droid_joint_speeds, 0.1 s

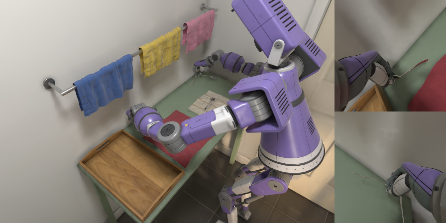R joints 52 32 -16 67 40 -51 -6, 627 -346 60, 12 1 -99, 99 8 12, 0, tips 15 40 124, 24 55 125, 7 57 125, -10 42 56. L joints 73 46 -68 69 67 -37 3, 617 267 58, 5 -2 -100, -94 34 -5, 0, tips 15 -35 124, 23 -50 125, 6 -49 125, -10 -43 56. Torso joints 482. Base. Camera -116 832 972, 49 -55 -68, -76 -65 -2

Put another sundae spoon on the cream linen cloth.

[0.00, 0.00, 0.00, 0.00, 0.00, 0.00, 0.00, 1.00, 0.000, 0.000, 0.000, 0.000, 0.000, 0.000, -0.007, -0.011, -0.008, 0.000, 0.010, 0.001, 0.00, 0.00, 0.00, 0.00, 0.00, 0.00, 0.00, 1.00, 0.000, 0.000, 0.000, 0.000, 0.000, 0.000, 0.000, 0.000, 0.000, 0.000, 0.000, 0.000, 0.000, 0.000, 0.000, 0.00]
